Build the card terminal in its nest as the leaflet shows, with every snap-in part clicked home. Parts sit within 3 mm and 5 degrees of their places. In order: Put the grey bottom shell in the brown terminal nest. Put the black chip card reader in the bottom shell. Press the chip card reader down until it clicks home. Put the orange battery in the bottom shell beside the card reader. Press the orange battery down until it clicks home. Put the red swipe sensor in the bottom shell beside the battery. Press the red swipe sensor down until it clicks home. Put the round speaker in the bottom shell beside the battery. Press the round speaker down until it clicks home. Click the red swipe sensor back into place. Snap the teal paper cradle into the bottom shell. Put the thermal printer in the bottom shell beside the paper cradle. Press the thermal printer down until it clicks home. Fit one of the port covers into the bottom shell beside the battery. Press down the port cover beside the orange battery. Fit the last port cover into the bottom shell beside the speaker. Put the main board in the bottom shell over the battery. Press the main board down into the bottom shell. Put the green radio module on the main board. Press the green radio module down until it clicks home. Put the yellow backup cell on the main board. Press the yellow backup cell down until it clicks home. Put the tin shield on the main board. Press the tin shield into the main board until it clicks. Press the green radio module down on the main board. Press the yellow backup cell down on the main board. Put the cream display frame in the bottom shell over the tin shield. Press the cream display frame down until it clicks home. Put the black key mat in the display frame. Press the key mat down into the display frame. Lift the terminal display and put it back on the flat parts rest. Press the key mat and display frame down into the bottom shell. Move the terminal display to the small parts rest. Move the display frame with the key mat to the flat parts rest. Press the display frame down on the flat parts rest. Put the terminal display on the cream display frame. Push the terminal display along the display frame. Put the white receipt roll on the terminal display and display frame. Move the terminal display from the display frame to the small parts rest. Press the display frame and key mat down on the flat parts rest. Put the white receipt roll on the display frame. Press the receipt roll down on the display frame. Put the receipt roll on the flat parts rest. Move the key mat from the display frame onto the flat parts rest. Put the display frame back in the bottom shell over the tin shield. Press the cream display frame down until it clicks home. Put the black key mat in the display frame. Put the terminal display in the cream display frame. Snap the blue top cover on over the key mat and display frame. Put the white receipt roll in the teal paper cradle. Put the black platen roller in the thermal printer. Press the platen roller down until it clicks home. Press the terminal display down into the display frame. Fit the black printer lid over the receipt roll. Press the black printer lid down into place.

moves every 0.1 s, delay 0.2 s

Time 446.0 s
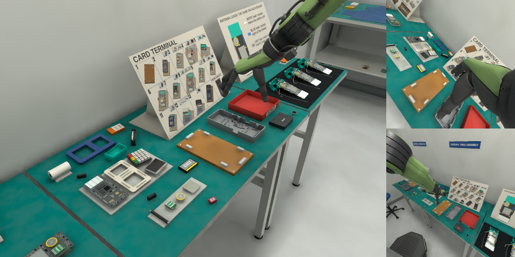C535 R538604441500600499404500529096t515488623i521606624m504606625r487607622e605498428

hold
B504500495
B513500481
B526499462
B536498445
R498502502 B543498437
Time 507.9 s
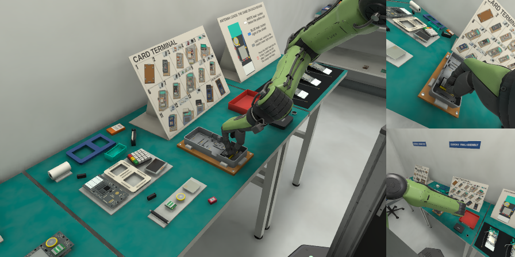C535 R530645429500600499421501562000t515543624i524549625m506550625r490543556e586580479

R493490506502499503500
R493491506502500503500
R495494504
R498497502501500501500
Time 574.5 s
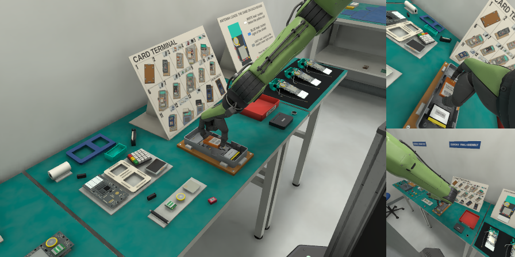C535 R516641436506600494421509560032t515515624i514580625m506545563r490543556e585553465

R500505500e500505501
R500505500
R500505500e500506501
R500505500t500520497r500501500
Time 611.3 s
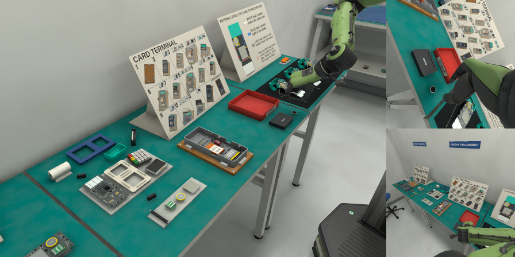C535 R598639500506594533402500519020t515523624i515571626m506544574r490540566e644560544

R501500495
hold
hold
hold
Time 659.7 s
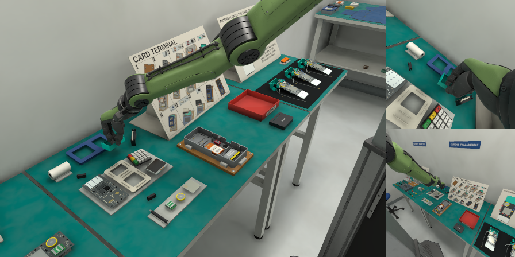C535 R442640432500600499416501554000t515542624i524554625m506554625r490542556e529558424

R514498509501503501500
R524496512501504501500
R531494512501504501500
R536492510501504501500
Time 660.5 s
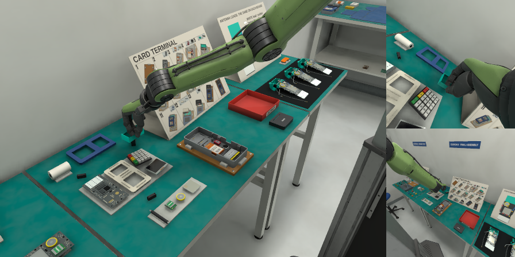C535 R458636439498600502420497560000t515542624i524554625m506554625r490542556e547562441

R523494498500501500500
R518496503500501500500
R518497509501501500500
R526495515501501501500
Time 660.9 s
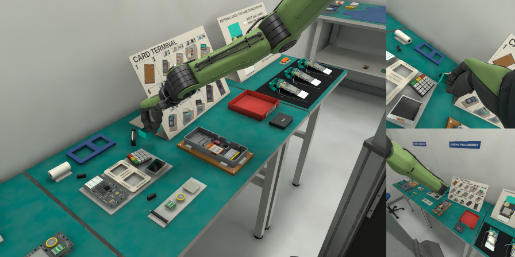C535 R470633438497600503421496562000t515542624i524554625m506554625r490542556e557560451

R535492519501501501500
R542491517
R543490512
R545489506499499499500
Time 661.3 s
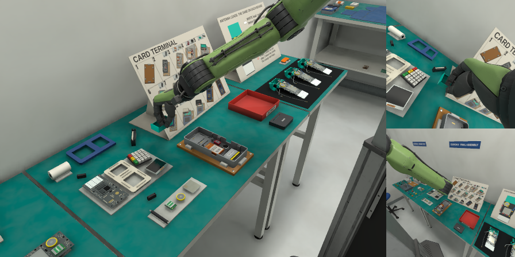C535 R481630444496600504423494563000t515542624i524554625m506554625r490542556e564553461

R544490502498499498500
R537494500498499497500
R527497499498499497500
R515500498
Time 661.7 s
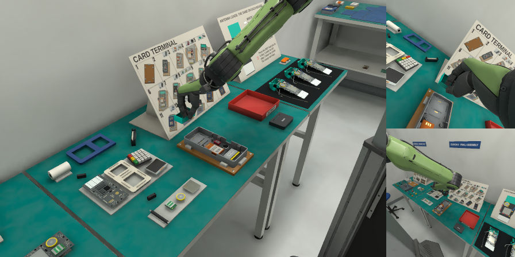C535 R499625448496600503422495562000t515542624i524554625m506554625r490542556e570538474

R506501499
hold
hold
hold
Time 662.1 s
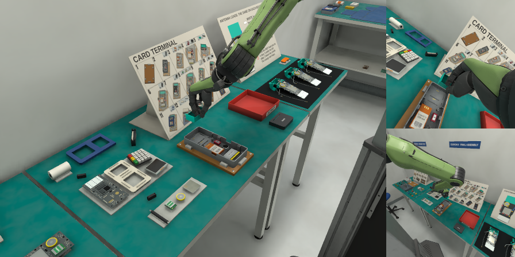C535 R506624448499600501421498562000t515542624i524554625m506554625r490542556e571533477

R500505499e501506499
R500513499e501514499
R500521500e501522499
R500526500e502526498
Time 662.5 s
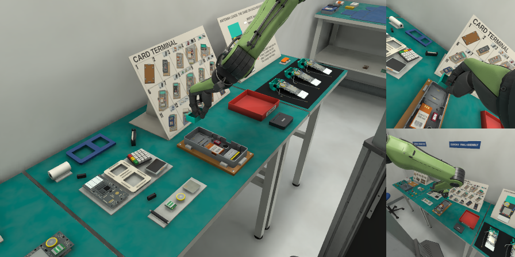C535 R506626448499600501421498562000t515542624i524554625m506554625r490542556e571534477

R500527500e502527498
R501524500e501524500
R501517500e498516502
hold
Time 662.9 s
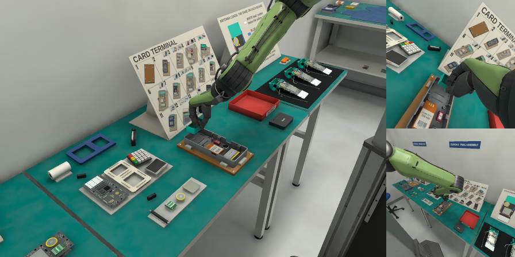C535 R506637448499600501421499562000t515542624i524554625m506554625r490542556e572545476

hold
hold
hold
hold
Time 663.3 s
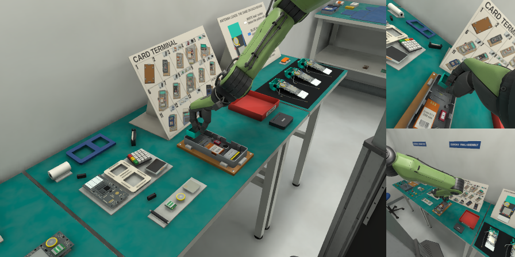C535 R506640448499600501421499562000t515542624i524554625m506554625r490542556e571548477

R499501499
hold
hold
hold
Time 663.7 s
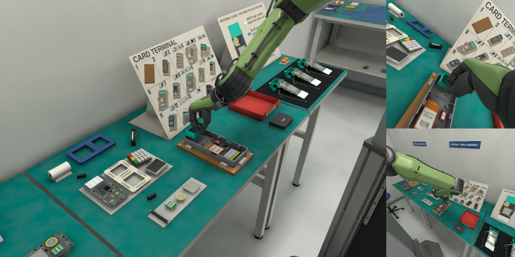C535 R506640448499600501421499562000t515542624i524554625m506554625r490542556e571549477

R500502500
R499508500e500508500
R499514500e499514501
R500516499e499515501
R501510499
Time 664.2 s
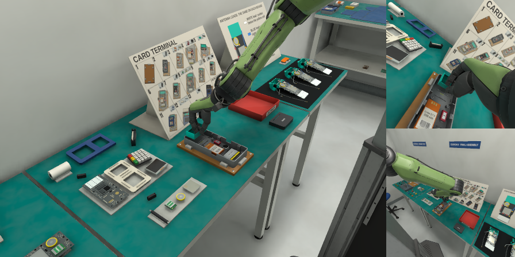C535 R506641448499600501421499562000t515542624i524554625m506554625r490542556e571551476

hold
hold
R500500500
hold
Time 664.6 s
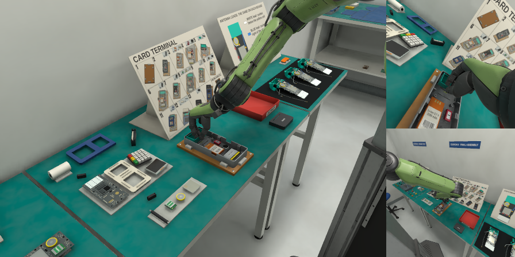C535 R506646448499600501421499562000t515542624i524554625m506554625r490542556e571555476

hold
hold
R500500500
hold
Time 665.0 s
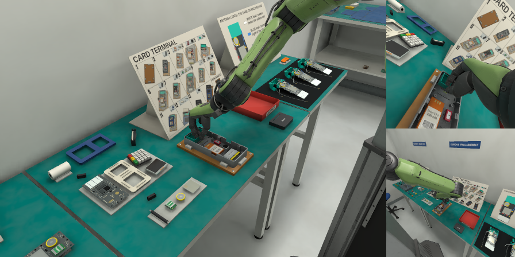C535 R506646448499600501421499562000t515542624i524554625m506554625r490542556e571555476

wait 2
R500501500
R500502500e499502501
R500503500
R500503500
R500503500e500503500
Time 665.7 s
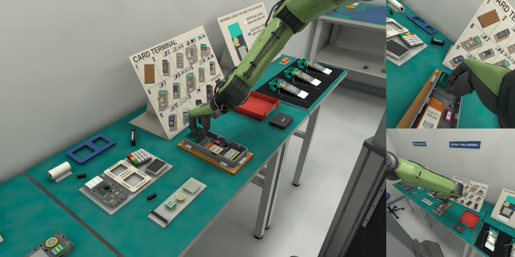C535 R506646448499600501421499562000t515542624i524554625m506554625r490542556e571555476

R500503499
R500500500e501500500
hold
hold
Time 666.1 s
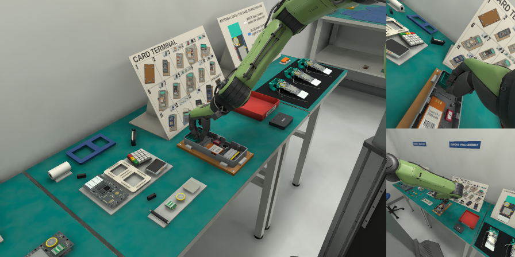C535 R506647448499600501421498562000t515542624i524554625m506554625r490542556e571556476

hold
R500500500
Rt501508497i499497499m500497498r500501500
Rt500502500i500499500m500499500r500501500
Rt500499500i500501500m500501500r500499500
Rt500498500i500502500m500502500r500499500
Rt500498500i500502500m500502500
Ri500502500m500502500
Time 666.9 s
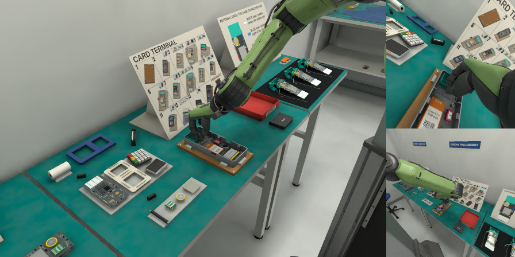C535 R506647448499600501421498562000t515540625i524554625m506554625r490543556e571556476

Rt500499500i500500499m500501500
Rt500498500i500500499r500499503
Ri500501500r500499505
Ri500501501r500499505
Ri500501501r500499506
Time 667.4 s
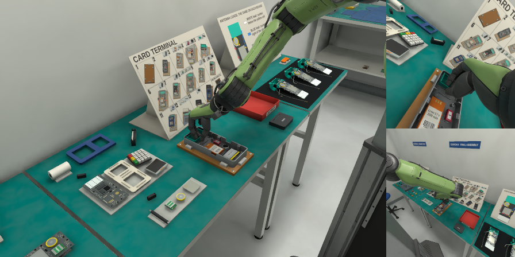C535 R506647448499600501421499562003t515538624i524556624m506557625r490542557e571556476

Rr500500505
Rm500501500
R500499500r500500502
R500494500e501494500
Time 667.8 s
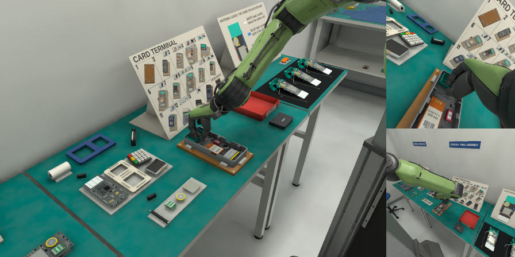C535 R506647448499600501421499562005t515537624i524557625m506557625r490540564e571556476

R500486500e501486499
R500478500e500478500
R500474500e498474502
R500473500e498473502
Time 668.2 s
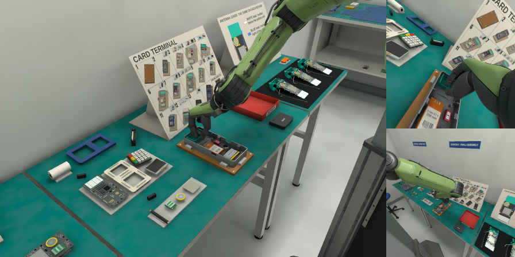C535 R506644448499600501421499562005t515537624i524557625m506558625r490540566e571553476

R500477500e500477500
R500484500e503485497
hold
hold
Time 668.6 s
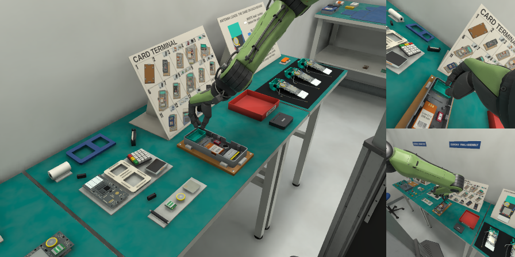C535 R506634448499600501421498562005t515537624i524557625m506558625r490540566e571543477

R500500499
hold
hold
Rt500499500i500501500
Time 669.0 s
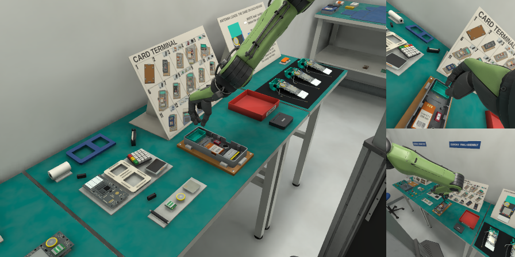C535 R506632448499600501421499562005t515537624i524557625m506558625r490540566e571541476

Rt500493501i500509502m500496497
Rt500478503i499525504m499486484
Rt500463501i495537501m499484465
Rt500461498i492536496m501491462
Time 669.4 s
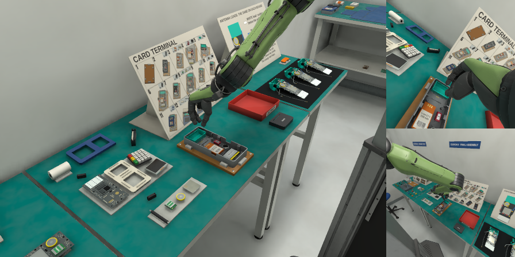C535 R506632448499600501421499562011t515532625i524564627m506555622r490540566e571541476

Rt501473496i493522495m501499471
hold
hold
Rm500502497
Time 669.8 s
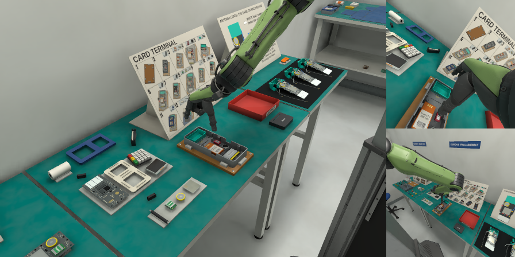C535 R506632448499600501421499562067t515490624i516604625m506542579r490540566e571541476

R498500499t500502501i500498501
R491500497501502501500
R481499494502505502500t500504501i500496501
R470498490502508502500t500504501i500497501
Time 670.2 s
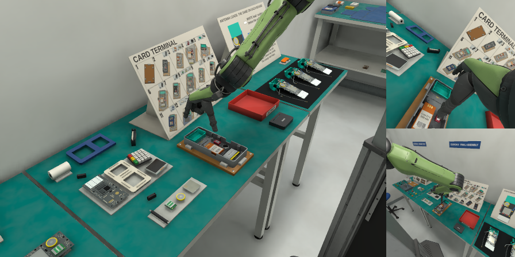C535 R505632448499600501421498562070t515489623i515604624m506544574r490540566e571541476

R461496487502510502500t500508502i500493502m500500498r500500498
R457494487501511502500t500502501i500501500m500499500r500501500
R457493490500512502500t500503501i500499500m500500499r500500499
R458493495500514502500t500499499i500502499m500500501r500500501
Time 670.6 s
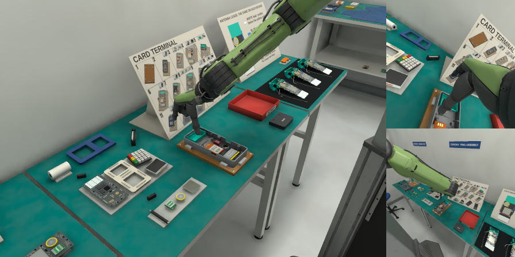C535 R492631443496600504430494571059t515496625i516596627m506544573r490540565e569553468

R459492499499515502500t500501499i500501499
R461491501499515502500
R463491504499515501500t499503499i499503498
R465491507498516500500t499504500i499504498
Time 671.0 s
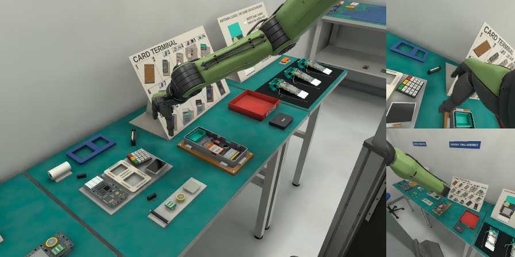C535 R474629441494600504446493584057t515497625i516594627m506544574r490540566e558563455

R467491510498516500500t500504500
R470491512498516499500i500506499
R472490515498515497500t500507501i500501500m500500498r500500498
R474489518498513496500t500501500i500503498m500500501r500499500
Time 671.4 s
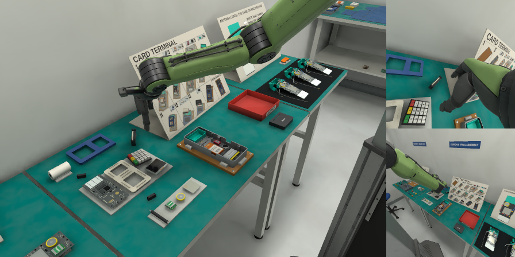C535 R459625444496600503466496594052t515501624i515593627m506544574r490540566e543565443

R477489519497511496500t500499500m500500501r500500501
R485491516498508496500m500500501r500500501
R492493511498505497500
R497496506i500504498
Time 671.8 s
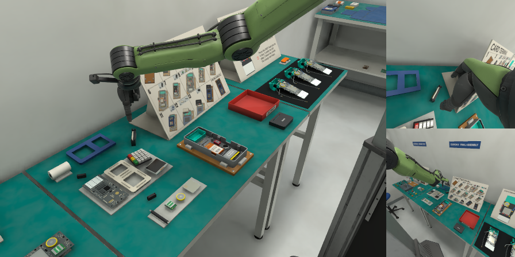C535 R448622451502600499483501599051t515503625i515593627m506543575r490540566e528559434

R500498502500501500500t500499500i500506498
R501499500t500504500i500504499m500500499r500500499
Rt500509500i500499500m500500497r500500497
Rt500511500i500495501m500500497
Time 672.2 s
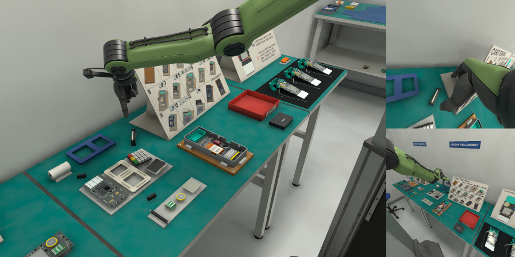C535 R446620453504600498487502599052t515502625i515594627m506544574r490540566e523555432

Rt500495500i500506498m500500501r500500501
R501500500i500508498
Ri500507498
Rr500500501
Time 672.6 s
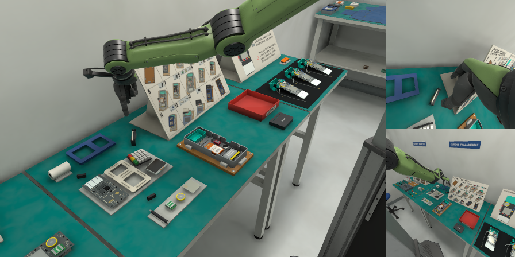C535 R446620453504600498487502599046t515506625i515592627m506543573r490540565e523555432

Ri500504498
Ri500504498
Rt500501500i500506499
Rt500506500i500502499m500500499r500500498
Rt500510501i500496501m500500497r500500497
Rt500510500i500494501r500500497
Rt500508500i500496500m500500497r500500497
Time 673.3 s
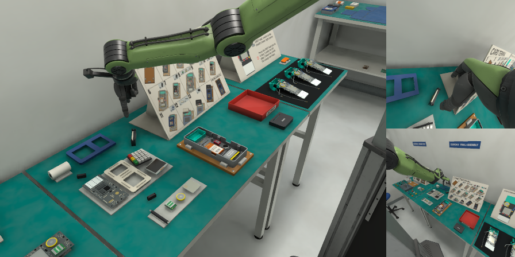C535 R447620453504600498487502599048t515505625i515593627m506544573r490540565e523556432

R500501500t500491499i500510497m500500503r500500503
R500507500i500507497e500507500
R500515500i500503498e500516500
R500523499t500497500i500499500e500522499
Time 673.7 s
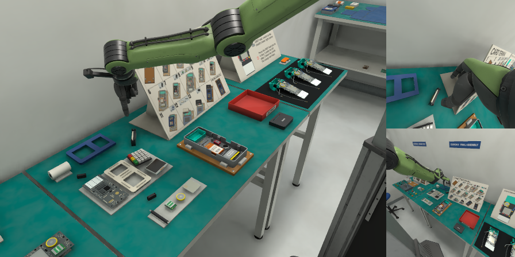C535 R447621453504600498487502599046t515507625i515594626m506543573r490540564e523556432

R499528500t500499500i500498500e499523498
R500528500e499523498
R500526499e500523499
R500523499e500523500
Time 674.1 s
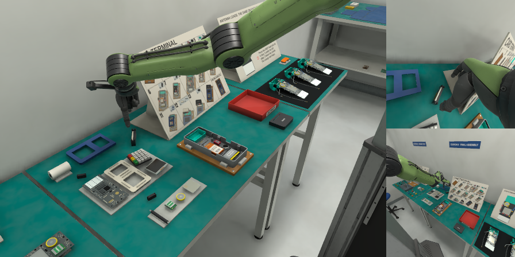C535 R447631453504600498487503599052t515501625i515593625m506544574r490540566e523563432

R500522499e500523500
R500516500e500522502
R500508500
hold
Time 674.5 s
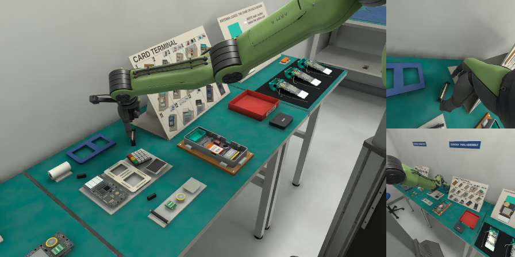C535 R447641453504600498487503599051t515501624i515592625m506544574r490540566e523574432

hold
hold
R500501500
hold
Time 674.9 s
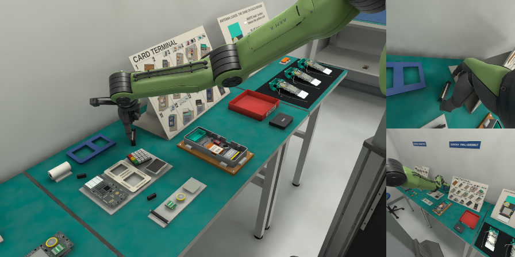C535 R447641453504600498487502599051t515501624i515592625m506544574r490540566e523576432

R501501501
R503501503501500500500
R504502504
R503502504
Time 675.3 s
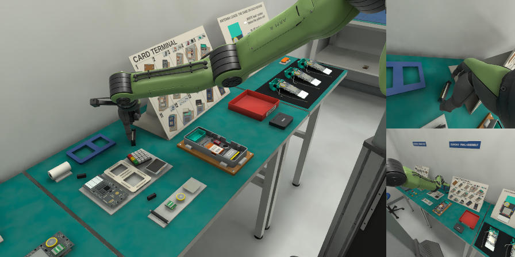C535 R447642453504600498487502599051t515501624i515592625m506544574r490540566e523577432

R502502503
hold
R500500500500500500500
R500499500
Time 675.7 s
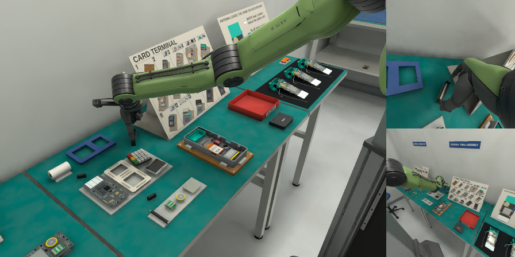C535 R448643455504600499487501599051t515501624i515592625m506544574r490540566e524577433

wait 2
R500502500
R500507500e500508500
R500513499e500515500
R500515499e500518501
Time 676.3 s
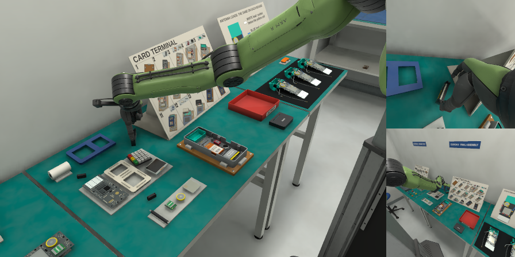C535 R448643455504600499487501599051t515501624i515592625m506544574r490540566e524577433

R500510500
hold
hold
hold
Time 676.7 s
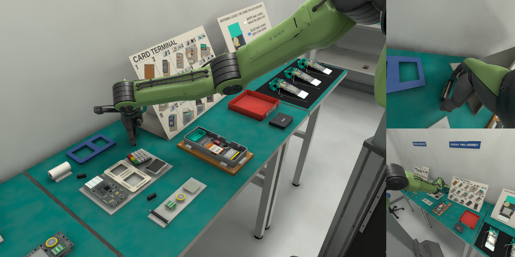C535 R448648455504600499487501599051t515501624i515592625m506544574r490540566e524582433

hold
hold
Rt500502500i500497500
R500499500t500507501i500493501m500500498r500500498
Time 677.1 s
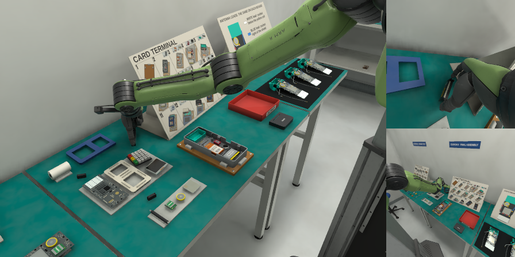C535 R448648455504600499487501599051t515501624i515592625m506544574r490540566e524582433

Rt500501500i500498500m500500499r500500499
Rt500505500i500495500m500500499
Rt500499500i499500500m500500501r500500501
Rt500499500i500502500
Rt500502500i500497500
Rt500502500i500497500
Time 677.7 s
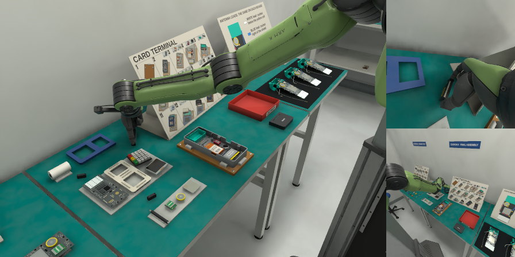C535 R448648455504600499487501599045t515505625i515587626m506544574r490540566e524582433

Rt500502500i500497500
Rt500499500i500500499
Rt500505500i500494500m500500499r500500499
Rt500511500i500489500m500500497r500500497
Rt501514499i501486499
Rm500500497r500500497
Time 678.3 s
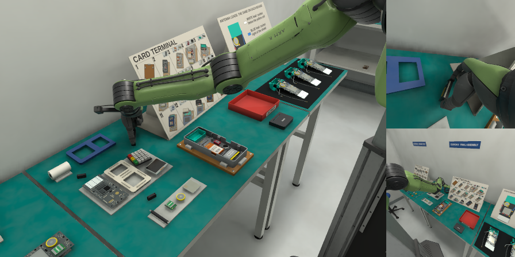C535 R448648455504600499487501599042t515507625i515584625m506544573r490540565e524582433

Rt501515499i502486499m500500497r500500497
Ri501486499m500500497
Rm500500497r500500497
hold
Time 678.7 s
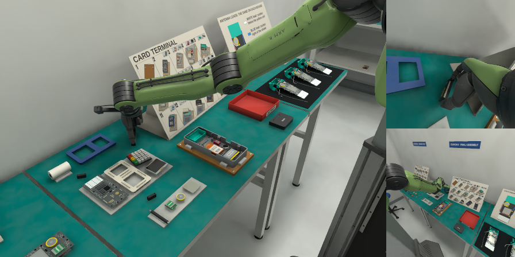C535 R448648455504600499487501599041t515508625i516583625m506544569r490540561e524582433

Rm500500497r500501497
hold
Rm500500497r500501498
R500499500
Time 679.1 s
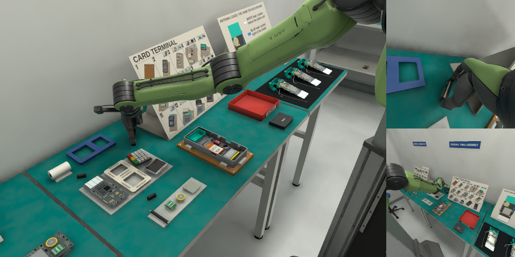C535 R448648455504600499487501599041t515508625i515583625m506544566r490541558e524582433

R500494500
R500486500m500501499r500502499e500490501
R501480500500500500500e500481500
R501478500e500477499
